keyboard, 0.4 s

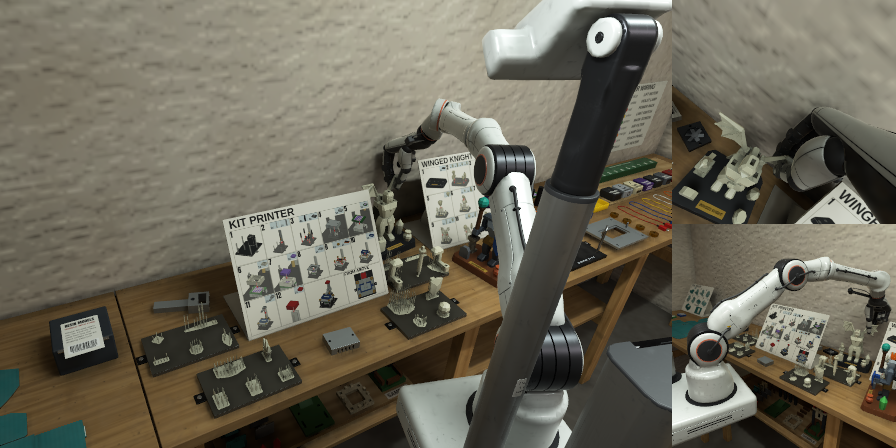R 230 650 1388, 1 100 2, -60 -1 80, 0, tips 22 57 176, 33 76 178, 8 77 177, -15 61 79, -31 59 72. Base. Camera 853, 3 51 86, 100 -6 0

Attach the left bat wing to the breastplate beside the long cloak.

> f7
